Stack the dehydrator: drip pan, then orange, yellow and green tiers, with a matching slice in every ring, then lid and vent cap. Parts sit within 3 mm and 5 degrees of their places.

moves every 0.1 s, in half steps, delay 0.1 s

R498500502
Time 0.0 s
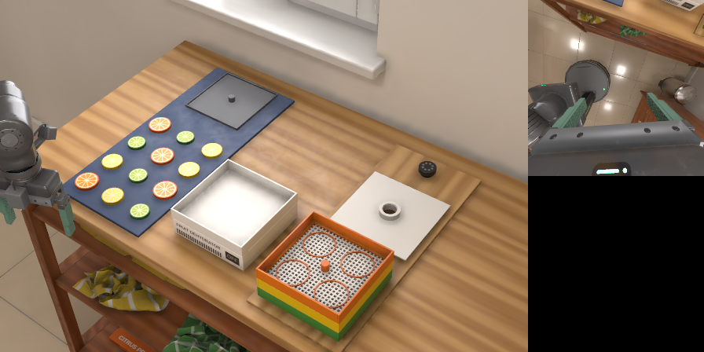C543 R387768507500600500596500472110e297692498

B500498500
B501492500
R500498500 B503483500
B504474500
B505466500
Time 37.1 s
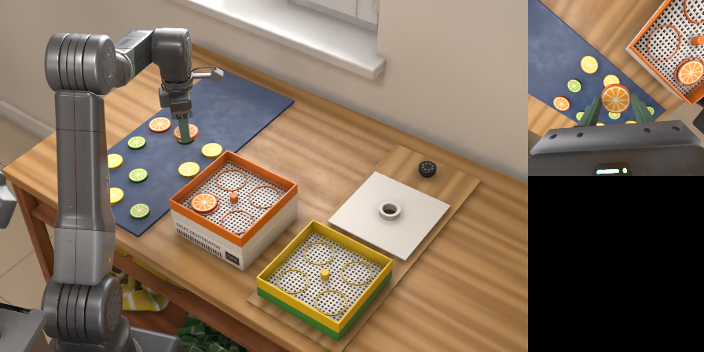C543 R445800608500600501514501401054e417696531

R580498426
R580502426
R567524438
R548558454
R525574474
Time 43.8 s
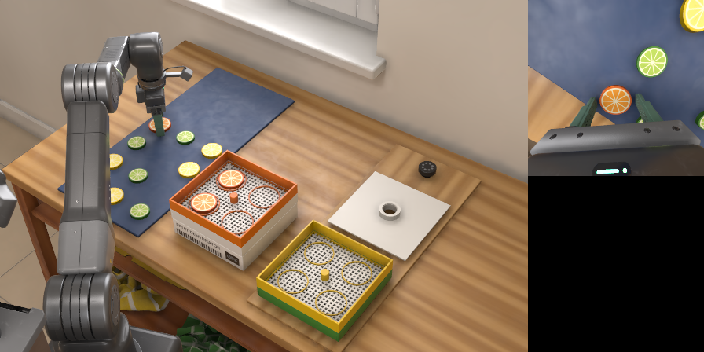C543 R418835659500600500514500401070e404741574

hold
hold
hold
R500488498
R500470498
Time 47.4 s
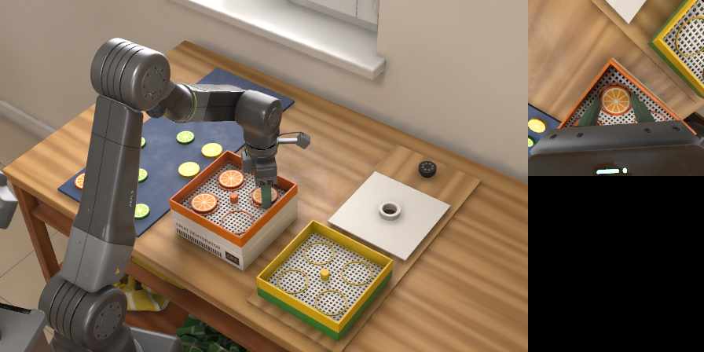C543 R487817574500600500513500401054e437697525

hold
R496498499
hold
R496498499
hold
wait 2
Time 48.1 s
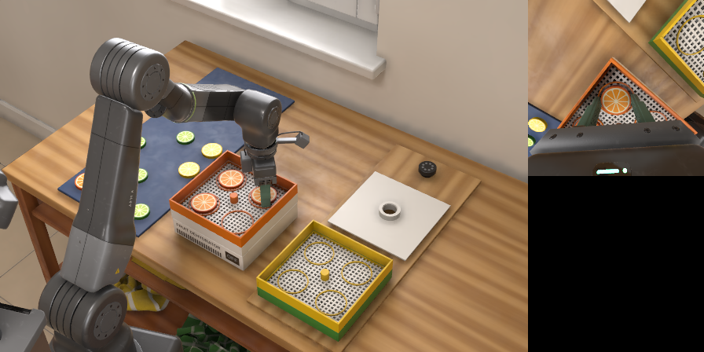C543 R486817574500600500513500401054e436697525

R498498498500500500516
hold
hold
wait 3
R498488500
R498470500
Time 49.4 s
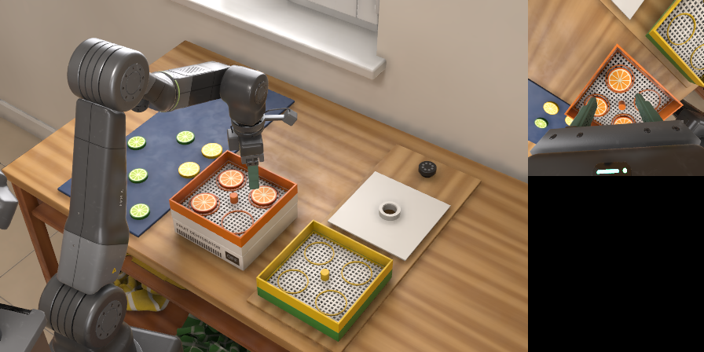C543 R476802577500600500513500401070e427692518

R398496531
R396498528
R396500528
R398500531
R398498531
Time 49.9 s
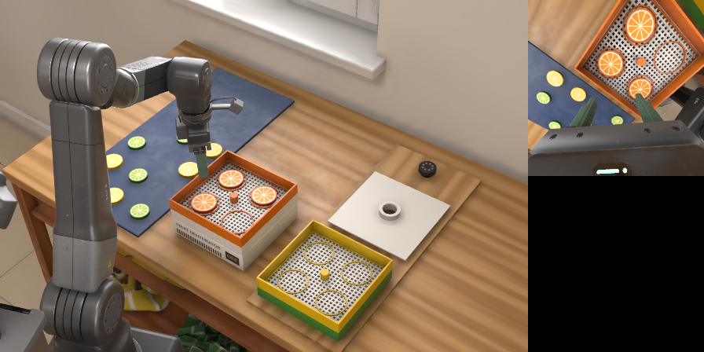C543 R448802586500600500513500401070e415690517

R398502531
R400508529
R400514529
R402522530
R404530530
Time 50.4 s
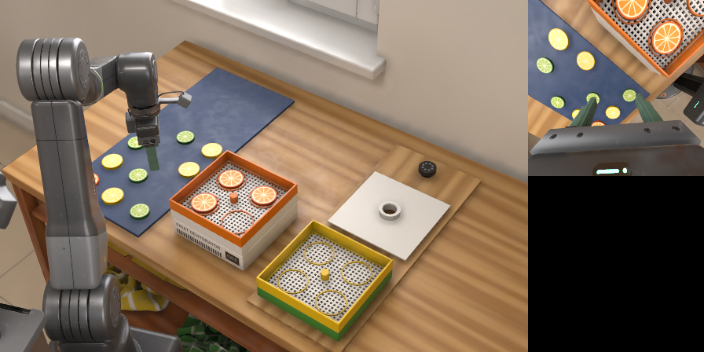C543 R420805595500600500513500401070e406691522

R405536528
R405538526
R407538526
R409538529
R407538526500498502500
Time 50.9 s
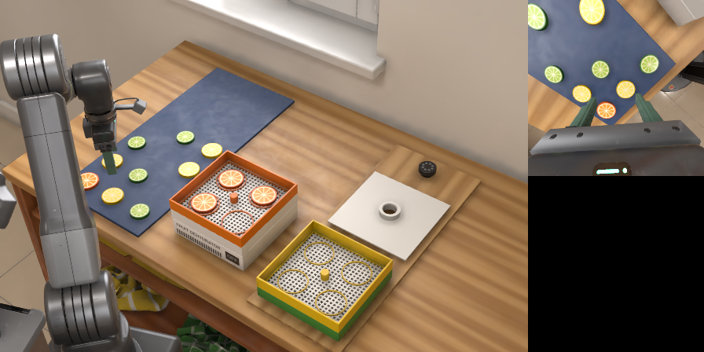C543 R394816603500600500513500401070e394698532

R416544524
R435556520
R459556510
R483544503
R498526498
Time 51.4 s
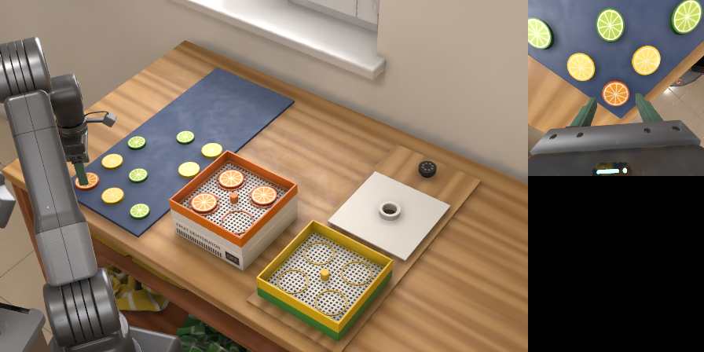C543 R379830608500600499514499401070e385706542

R503510496
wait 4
R502498498
R505498497
hold
hold
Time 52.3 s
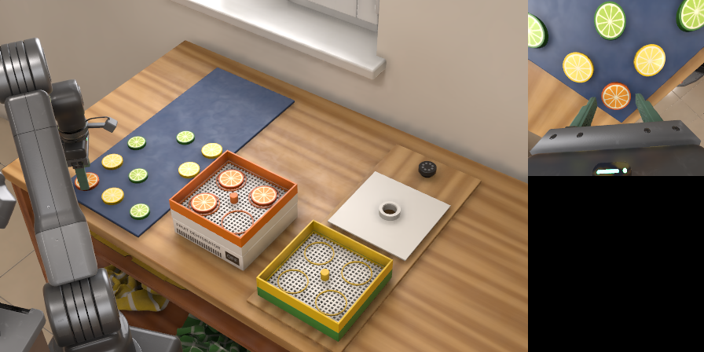C543 R379831608500600500514500401070e385707543

hold
R502504498
R502512498
R503514496
R501512496
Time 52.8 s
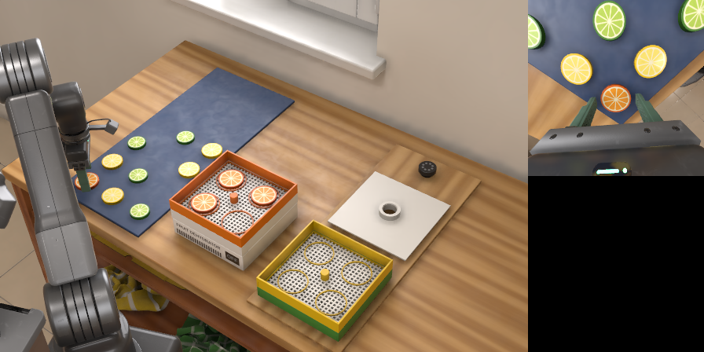C543 R379834608500600500514500401070e384708544

R500506498
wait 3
R502498498500500500482
hold
hold
R501498496
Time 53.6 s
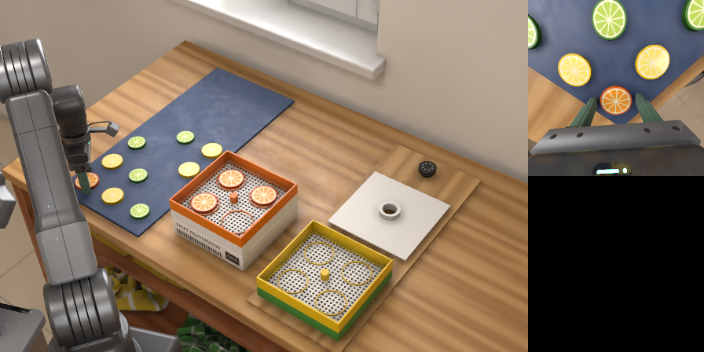C543 R379834608500600500514500401056e384708545

hold
hold
R500486498
R502466498
R514442493
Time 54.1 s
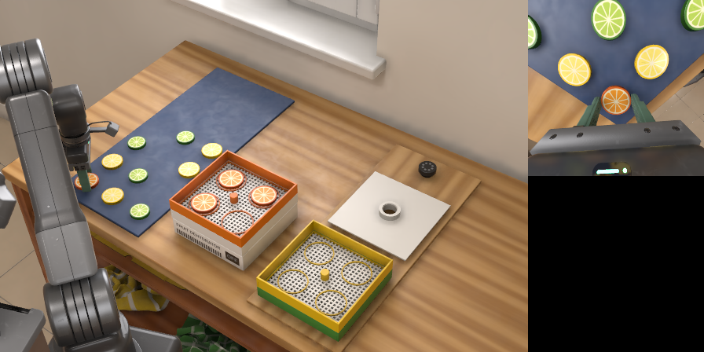C543 R379833608500600499514499401054e385707543

R533422480
R556420466
R576434456
R587448450
R590452448
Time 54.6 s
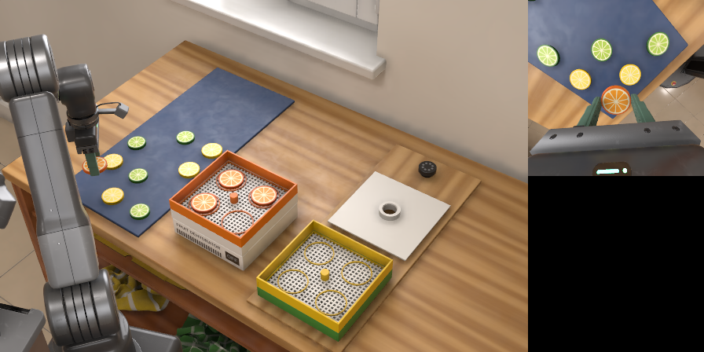C543 R393814600499600500514500401054e395695528

R590452448
R590452448500500498500
R590454447
R590460447
R594472447
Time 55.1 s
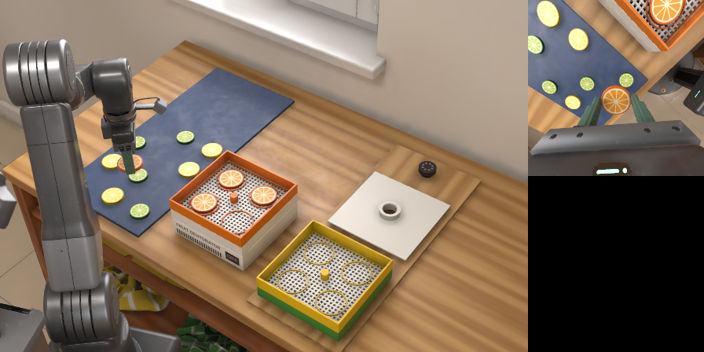C543 R418802586500600500514500401054e406687511

R596486446
R599496444
R599500444
R599500444
R599500444
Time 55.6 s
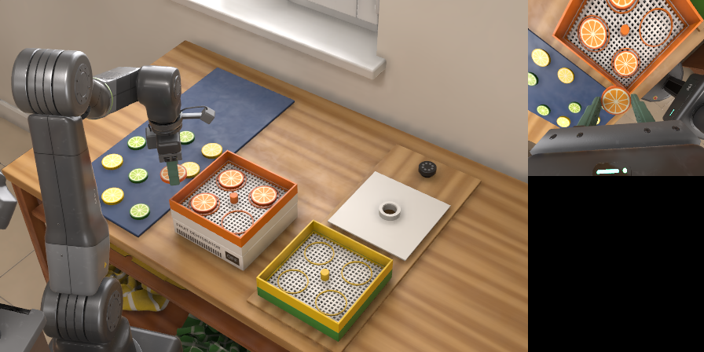C543 R447799570499600500514500401054e413685503

R599500444
R599502444
R587522452
R566556464
R541574478
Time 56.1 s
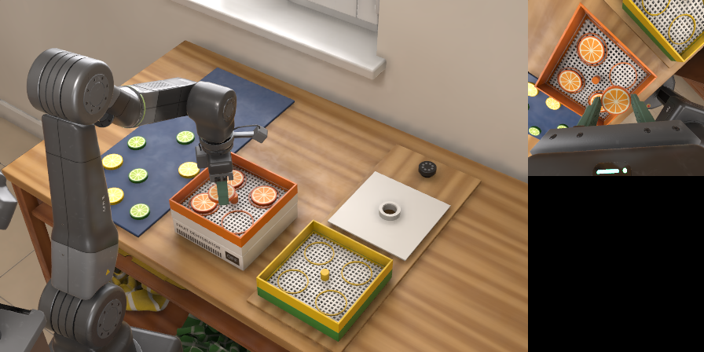C543 R469802557499600501514501401054e422686504

R518572491
R502552498
R498530500
R498512500
hold
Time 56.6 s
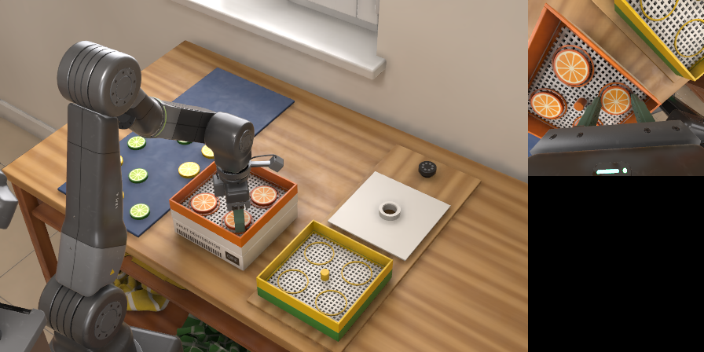C543 R473817555500600500514500401054e428690512

hold
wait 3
R496500499
hold
hold
hold
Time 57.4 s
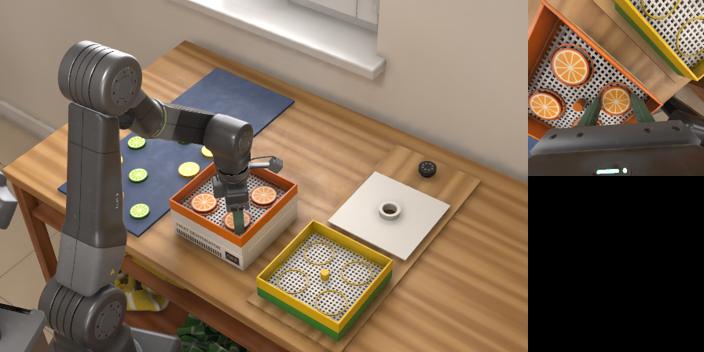C543 R472817555500600500514500401054e427690512

R498498500500500500512
hold
hold
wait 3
R500490498
R500472498
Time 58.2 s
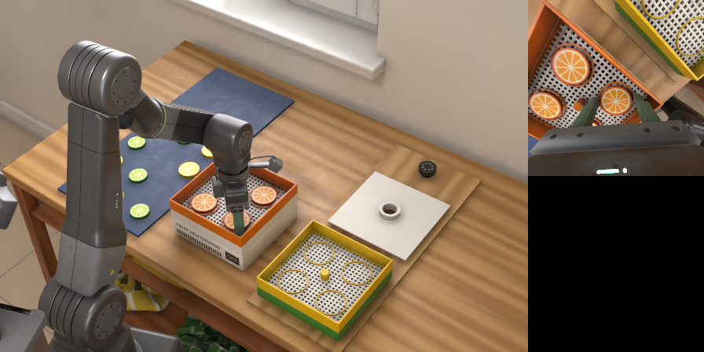C543 R473816555500600500514500401066e427690512

R505448493
R517426485
R541432469
R565462452
R581490443500502500500
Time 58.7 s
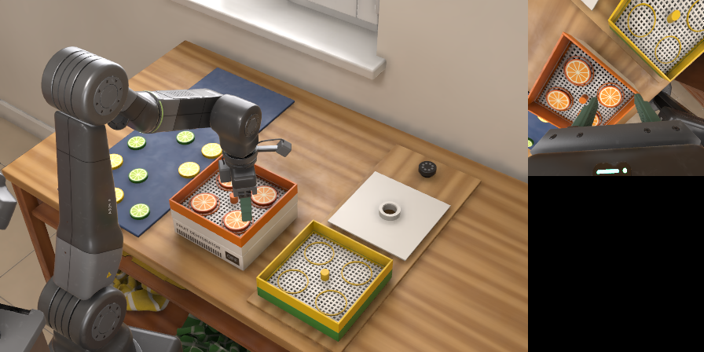C543 R481802549500600500514500401066e425686502

R585500439
R585504439
R583508439
R583516439
R581524441
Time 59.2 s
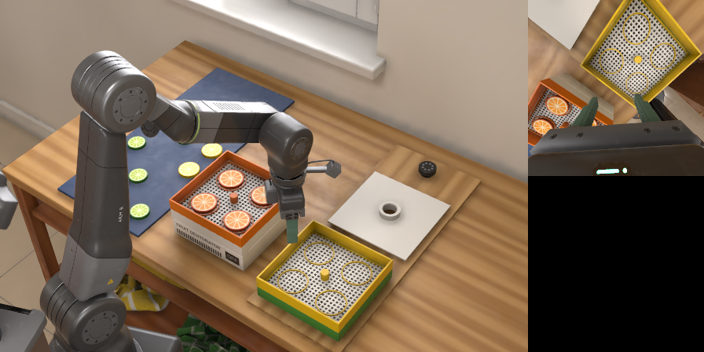C543 R507804531500600501513501401066e438689501

R571536449
R555552460
R534556474
R514544489
R500526498
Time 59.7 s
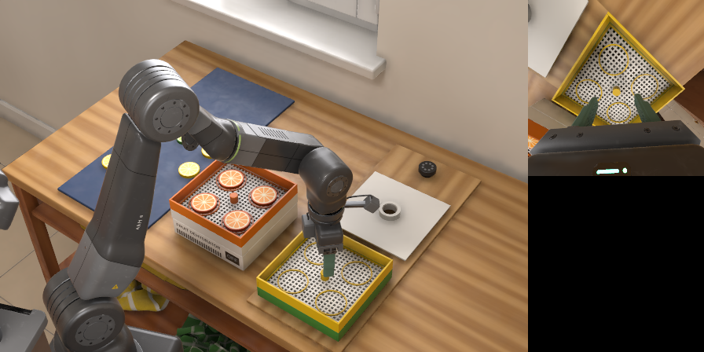C543 R518816523500600500513500401066e452695504

R496510499
hold
hold
R496516499500500500474
R494532499
R496536501
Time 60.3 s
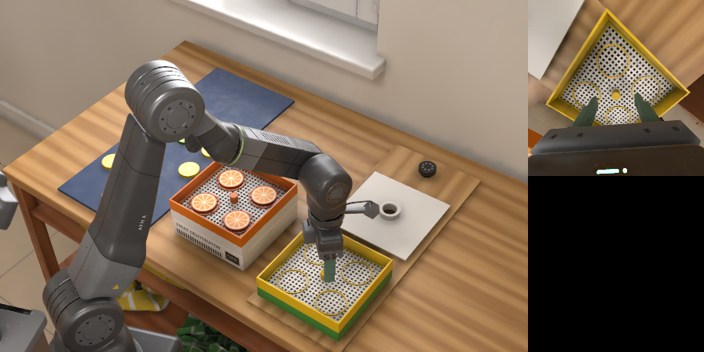C543 R518820523500600500513500401066e454697505

R498530502
R498518500
hold
hold
hold
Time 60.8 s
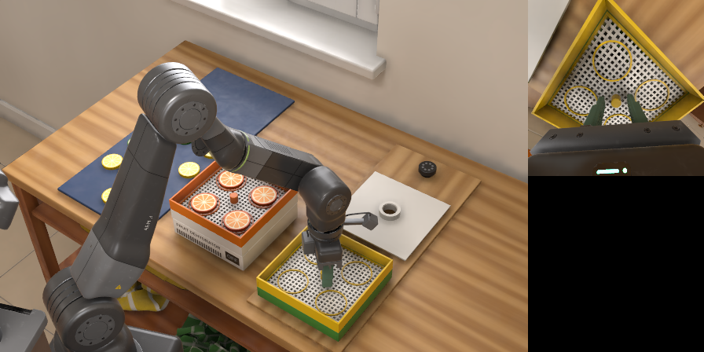C543 R517826523500600500513500401040e457699507

hold
hold
R498498500500500500473
hold
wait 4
R498490500
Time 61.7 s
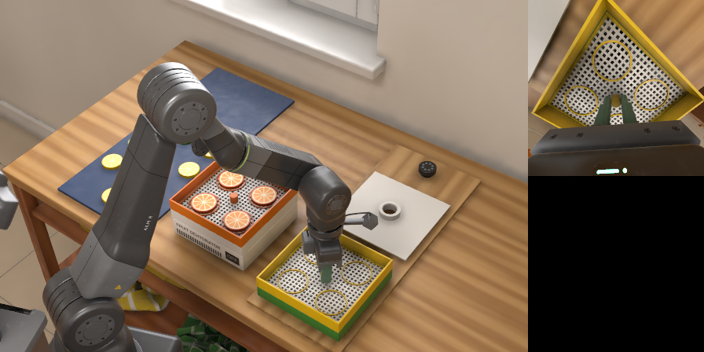C543 R517826523500600500513500401017e457699507

R498472500500500498495
R491448506
R478424518500500500500
R465418534
R452426546
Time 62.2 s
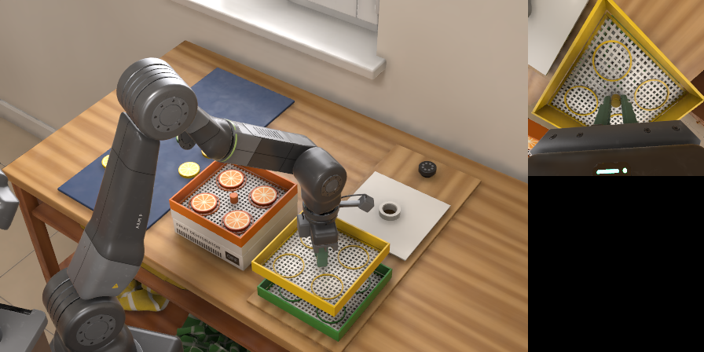C543 R512809528500600500513500401017e446693503

R442442556
R434460564
R429478570
R427490571
R427496571
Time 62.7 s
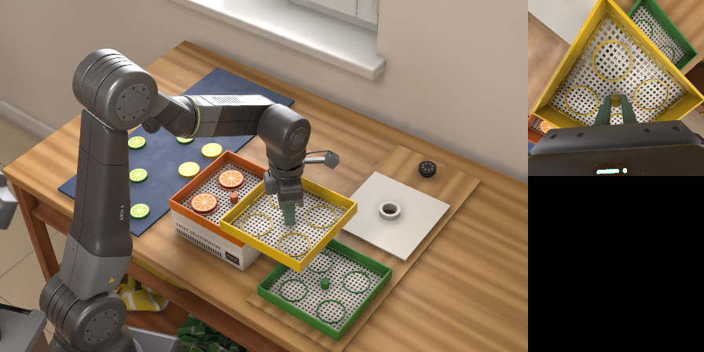C543 R496802545500600500513500401017e433689504

R427498571
R427498571
R427498571
R431502568
R437506563
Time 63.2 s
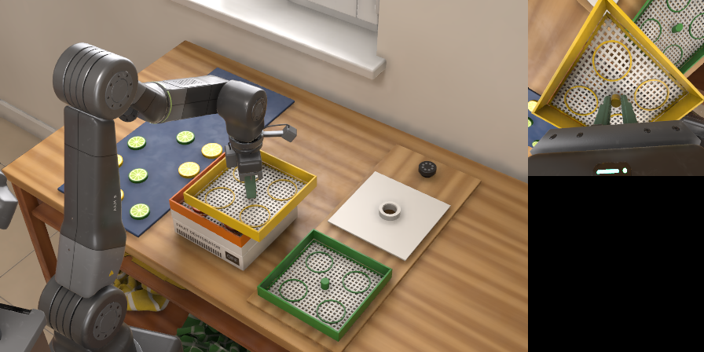C543 R477802565500600500513500401017e425689510

R452514548
R473520523
R491518506
R498508500
hold
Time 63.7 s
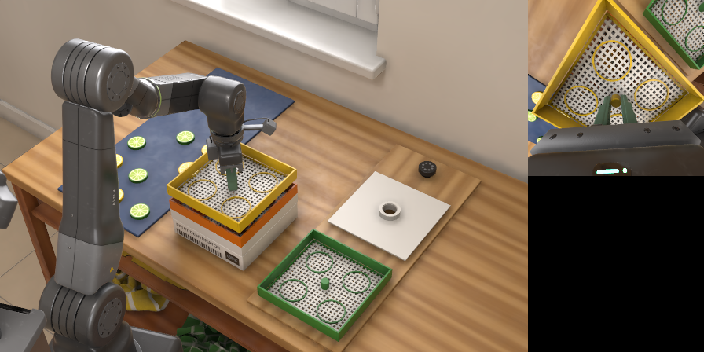C543 R470806572500600500513500401017e424690515

R498498498
hold
R498502500
R500508498
R500510498
R498508498
R498508498
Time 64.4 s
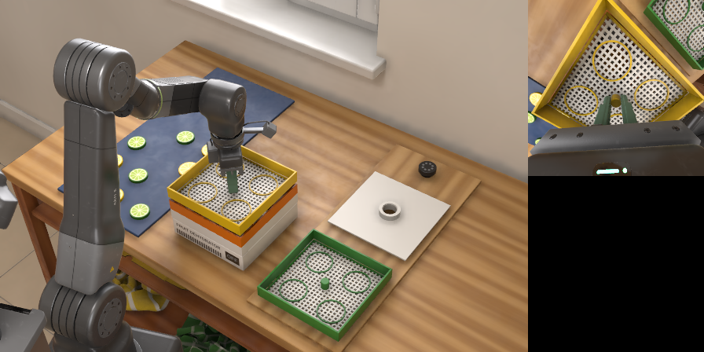C543 R470808572500600500513500401017e425691516

R498508498
R498506500
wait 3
R500502498500500500540
R500502498500500500540
R500502498500500500540
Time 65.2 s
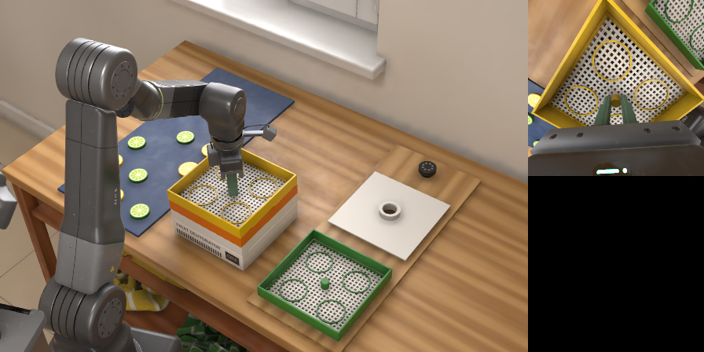C543 R470810572500600500513500401017e425691517

R498502498500500500540
R498502498500500500540
R500498500500500500526
hold
hold
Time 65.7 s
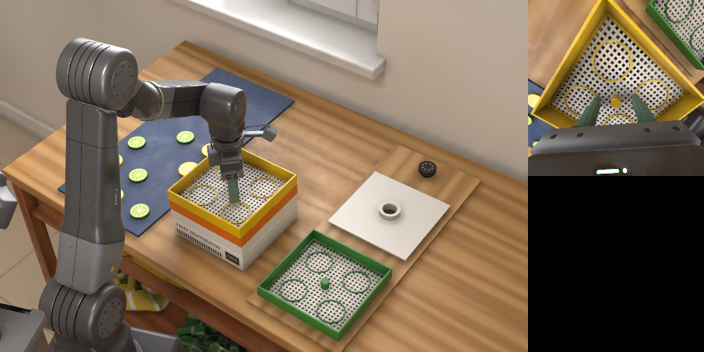C543 R470810572500600500513500401058e425691517

R498500498
hold
R498488498
R498470498
R495448505
R486426518
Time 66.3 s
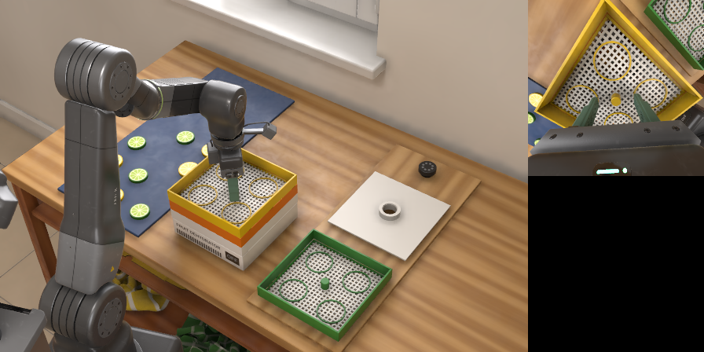C543 R470806572500600500513500401064e424690514

R472432537
R455460562
R444486579
R440498584
R440500584
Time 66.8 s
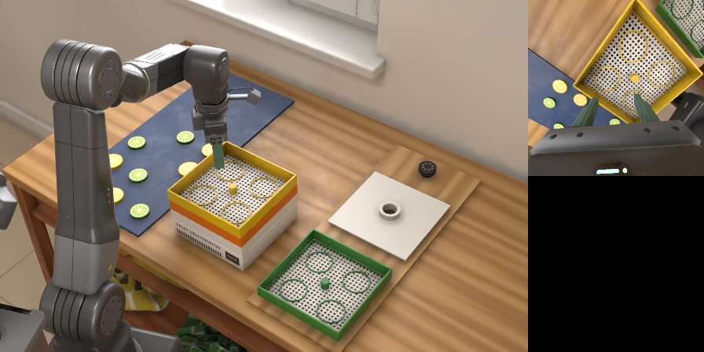C543 R459794587500600500513500401064e419691518

R440500584
R440502584
R441506582
R452528568
R469564541
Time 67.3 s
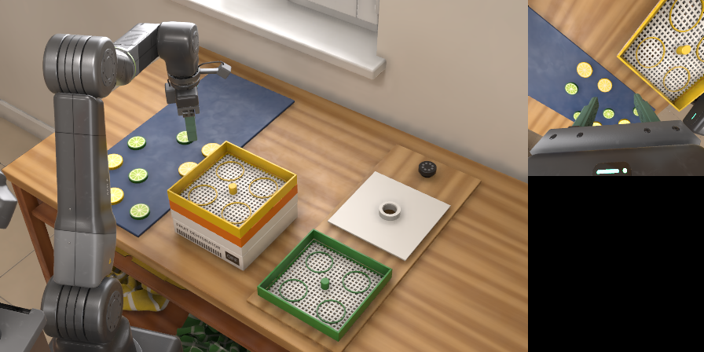C543 R443796611500600500513499401064e415698534

R486590520
R492600509
R495598505
R498592502
R500574500
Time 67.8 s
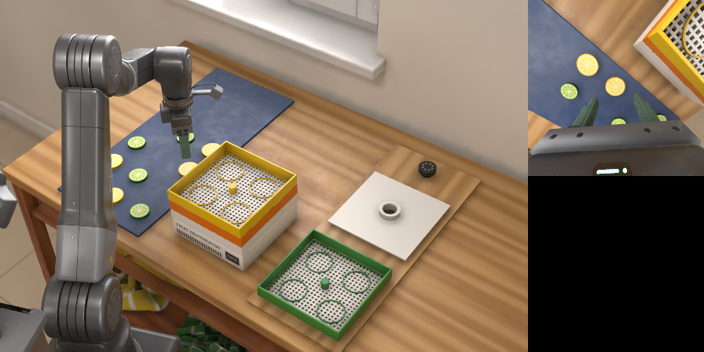C543 R440821616500600500513500401064e415707547

R501550496
R501528496
hold
hold
hold
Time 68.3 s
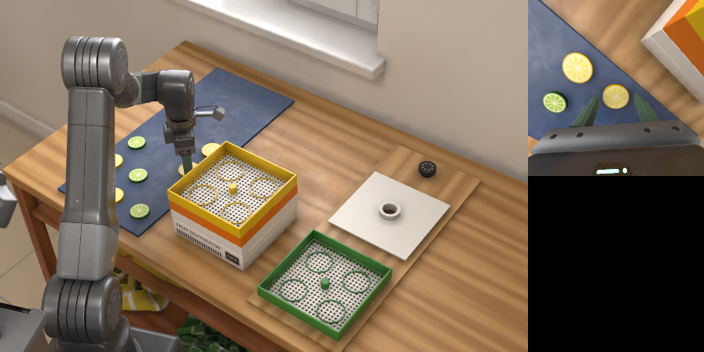C543 R440831616500600500513500401064e416711551

hold
hold
R500498498
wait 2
R500506498
R500512498
R500516498
R500512498
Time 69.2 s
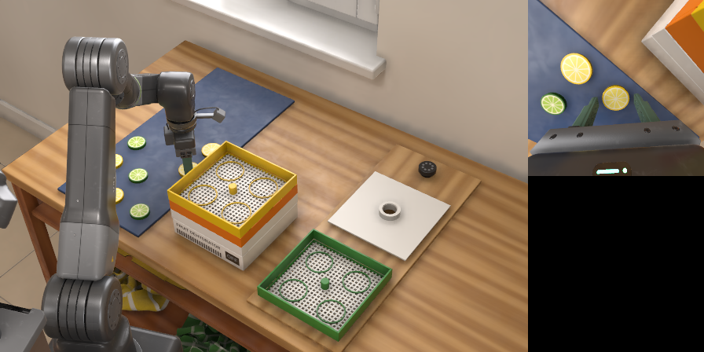C543 R440834616500600500513500401064e416712552

R500506498
hold
hold
R498498500500500500482
hold
hold
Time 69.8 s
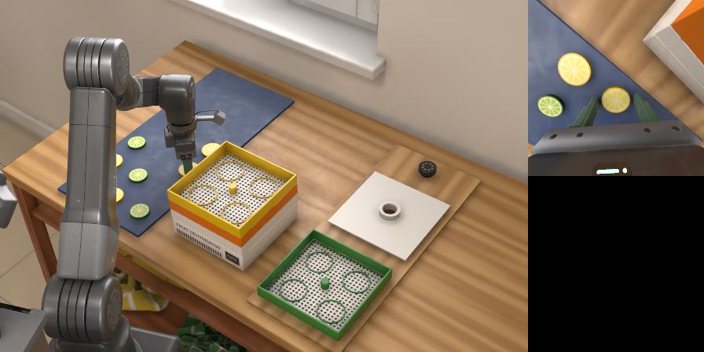C543 R440834616500600500513500401064e416712552

hold
hold
hold
R500496498
R500478498
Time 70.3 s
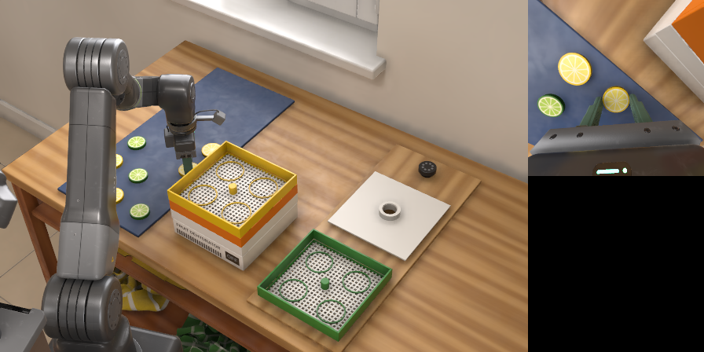C543 R440834616500600500513500401048e416712552

R500456498
R501426496
R502402492
R503392486
R506392479
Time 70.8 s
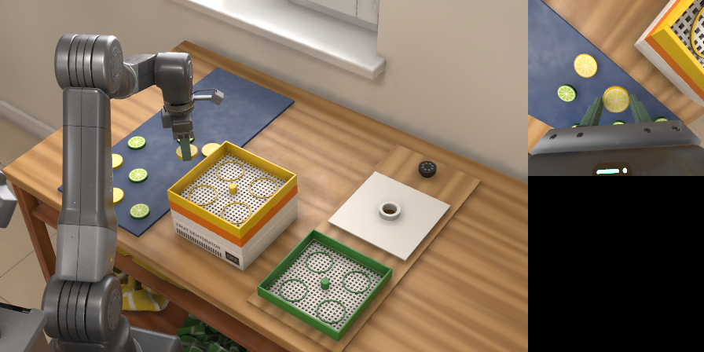C543 R440813614500600500513500401048e415703542

R508394471
R512402462
R519436434
R526470409500498500500
R530490398
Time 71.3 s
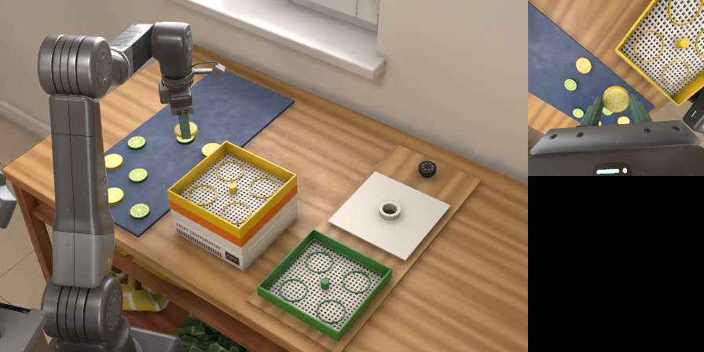C543 R445793600500600500514500401048e415692523

R531498394
R529502394
R528508398
R522536419
R515566446
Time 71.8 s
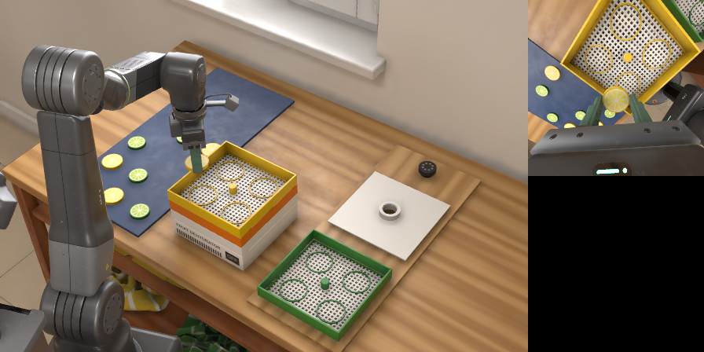C543 R452796573500600501514501401048e415686506

R507572473
R504558491
R500536498
R498518500
R498506500
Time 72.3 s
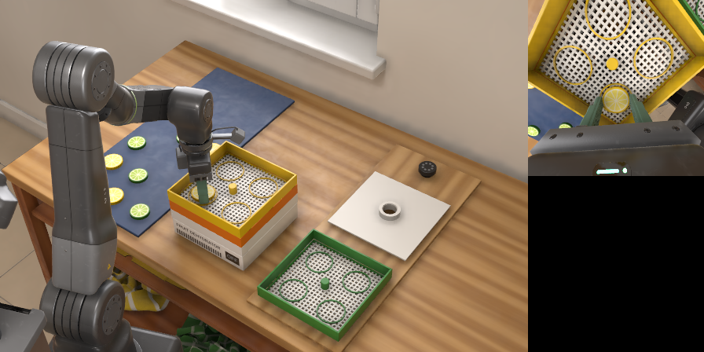C543 R454810570500600500514500401048e418688512

hold
hold
R500498498500500500516
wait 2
R498500500
R498496500
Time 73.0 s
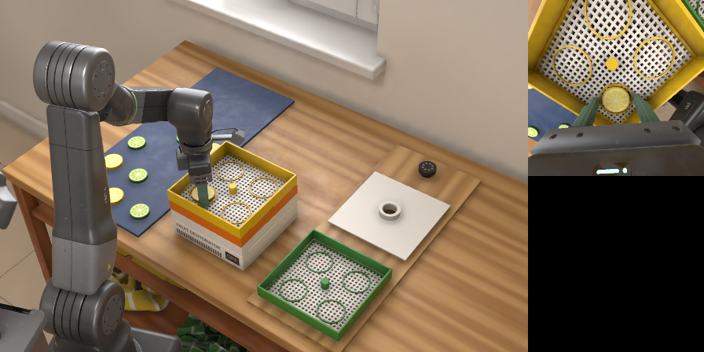C543 R454810570500600500514500401064e418688512

R498480498
R500460502
R499436516
R499426535
R499446565
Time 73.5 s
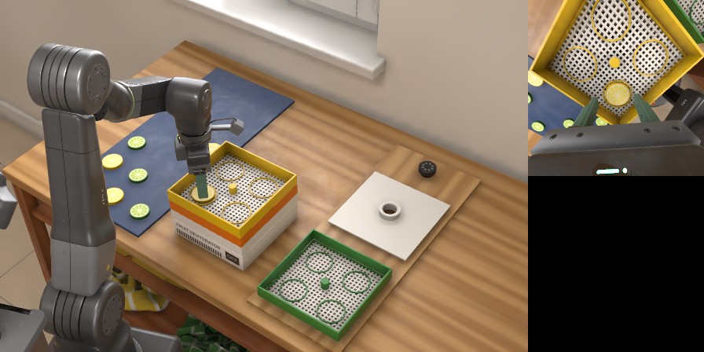C543 R453800572500600500514500401064e416686507

R498478591
R497498606
R497500606
R498500604
R498502602
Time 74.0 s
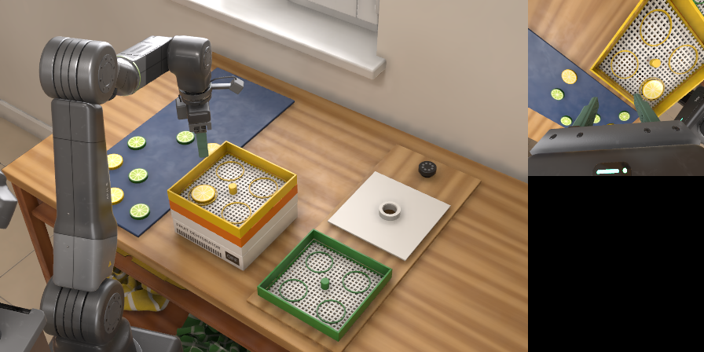C543 R453795598500600500514500401064e418694526

R498512602
R499526598
R497548585
R499568569
R500584553
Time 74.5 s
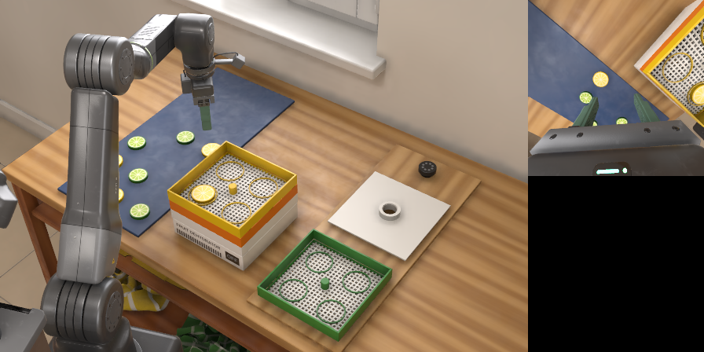C543 R453803624500600499514499401064e421709548

R500592541
R499592524
R500584512
R500564502
R498540498
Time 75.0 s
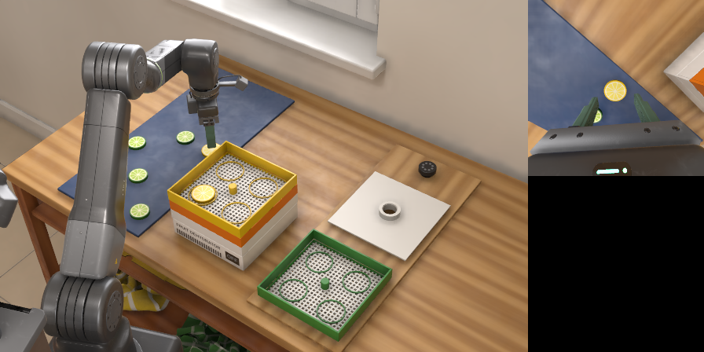C543 R453829633500600500514500401064e422721560

R498518498
R500504498
hold
R500496498500502500500
hold
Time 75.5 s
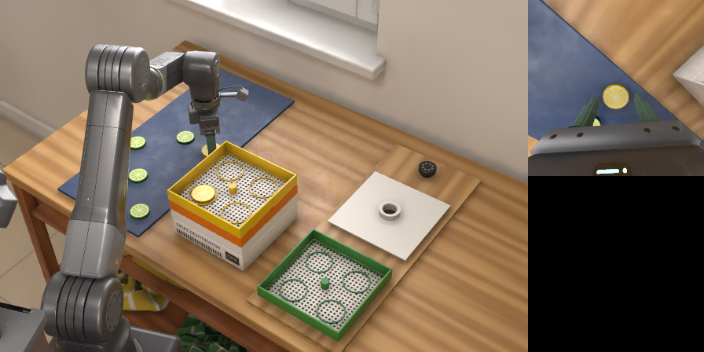C543 R453831633500600500514500401064e423722561

hold
R498506498
R498514498
R500516498
R500512498
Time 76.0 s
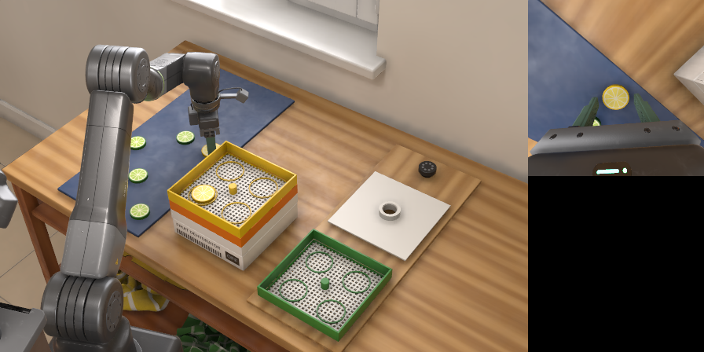C543 R453833633500600500513500401064e423723562

R500506498
hold
hold
R498498498500500500482
hold
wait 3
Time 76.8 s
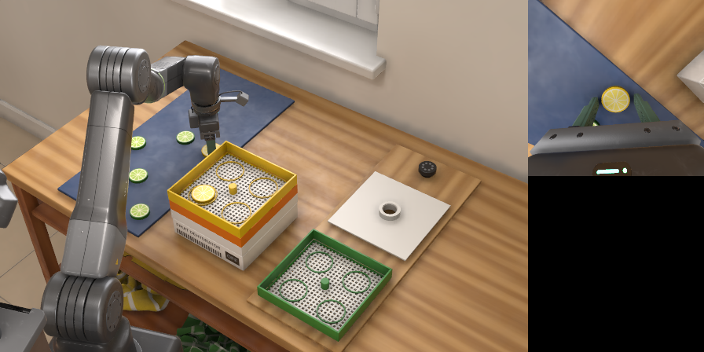C543 R453834633500600500513500401054e423724562

hold
R500496498
R500480498
R500456498
R501426496
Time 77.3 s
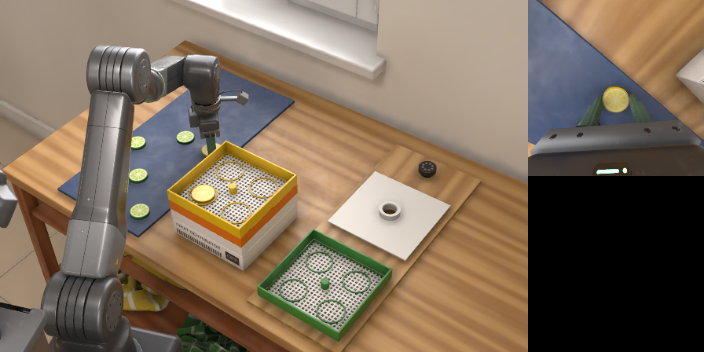C543 R453830633500600500513500401048e423722560

R501402494
R503392486
R506394481
R509396473
R512402462
